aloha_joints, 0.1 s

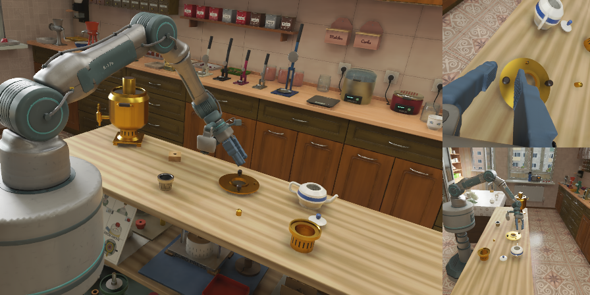R joints 13 61 80 -62 45 -64, 669 -307 78, 4 -65 -75, -99 -14 7, 36. Torso joints 246. Base. Camera -547 -708 660, 86 34 -39, 40 -91 9
[0.226, 1.067, 1.393, -1.090, 0.788, -1.120, 0.41, 0.246, 0.000, 0.000, 0.000]

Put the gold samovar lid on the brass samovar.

[0.232, 1.105, 1.372, -1.108, 0.777, -1.102, 0.41, 0.246, 0.000, 0.000, 0.000]
